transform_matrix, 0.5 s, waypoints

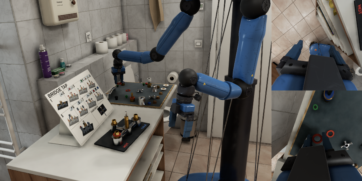R 366 -705 962, -2 -18 -98, -99 12 0, 37. L 464 215 1027, 20 0 -98, 0 -100 0, 94. Base. Camera 1003 980 1564, -39 -85 -36, -90 44 -7
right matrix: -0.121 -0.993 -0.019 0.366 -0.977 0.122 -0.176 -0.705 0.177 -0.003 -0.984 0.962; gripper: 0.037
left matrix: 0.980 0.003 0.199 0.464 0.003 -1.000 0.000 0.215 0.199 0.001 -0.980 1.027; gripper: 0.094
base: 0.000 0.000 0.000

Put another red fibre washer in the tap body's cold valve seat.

right matrix: 0.408 -0.910 0.071 0.422 -0.895 -0.414 -0.163 -0.546 0.177 0.003 -0.984 0.996; gripper: 0.029
left matrix: 0.980 0.003 0.199 0.464 0.003 -1.000 -0.001 0.215 0.199 0.002 -0.980 1.027
